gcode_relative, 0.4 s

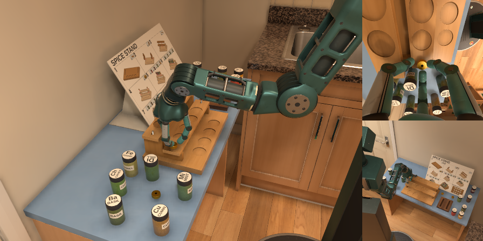R 499 -107 96, -1 0 -100, -64 77 1, 25, tips 0 -30 156, 17 10 155, -11 7 150. Base. Camera 446 626 680, 3 -82 -57, -100 -2 -3

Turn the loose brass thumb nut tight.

G91 G1 X-0.6 Y-0.4 Z-10.0 A0.0 B0.0 C1.0 S25.5
